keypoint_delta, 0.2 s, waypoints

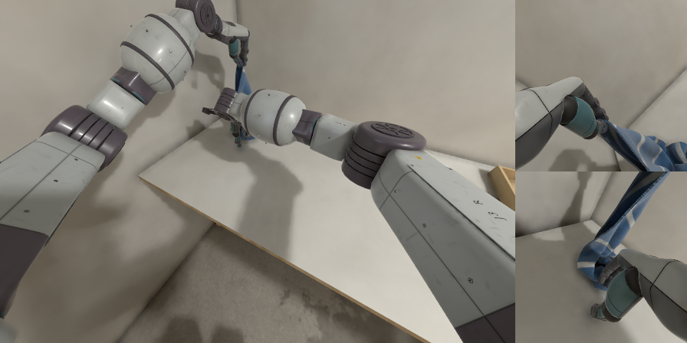R -70 473 690, 2 100 5, 34 -5 94, 51, tips 21 22 153, 30 93 155, 6 93 155. L -66 195 834, 8 89 44, -63 39 -67, 0, tips 20 -46 153, 31 -62 155, 8 -61 154. Base. Head 10 45. Camera 500, 0 71 71, 100 0 0

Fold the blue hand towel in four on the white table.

R500488500501500504497501496t500500500i500499500m500500500 L500500500t506464484i497524489m499510495 B500500500
